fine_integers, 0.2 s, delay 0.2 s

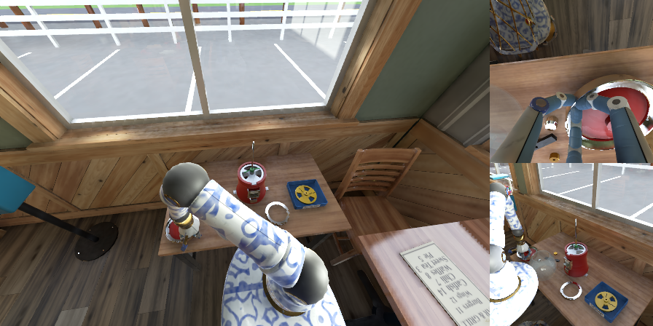R 314 356 41, -1 0 -100, 59 81 0, 3, tips 0 -1 142, 6 12 135, -6 13 134. Base. Head -7 49. Camera 18 142 882, 66 -8 -75, -12 -99 0
31421,35594,4116,-9730,-29801,-42,305,0,-104,14183,581,1210,13487,-614,1270,13443,0,0,0,-1215,8486

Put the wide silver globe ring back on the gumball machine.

31453,35574,7589,-9741,-29808,-63,169,0,2064,12300,263,151,13059,-308,101,13013,-6,-9,1,-1219,8486
